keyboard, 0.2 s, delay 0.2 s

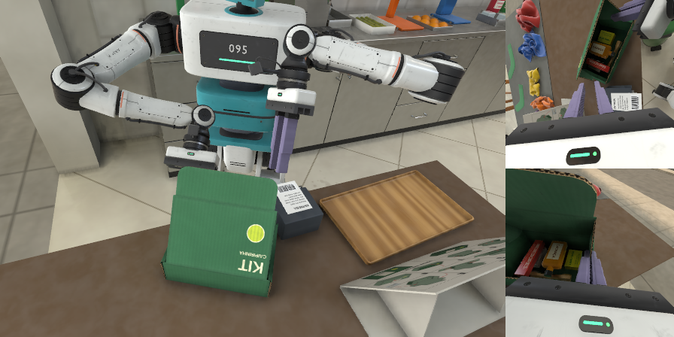R -140 586 470, -13 55 -82, -99 2 17, 2. L 85 437 502, -9 87 -48, -36 43 83, 24. Base. Camera 1502, 4 67 74, 100 -6 0

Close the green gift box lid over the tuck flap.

R> x2 L> a27 r9 s35 i6 e8 l4 z30
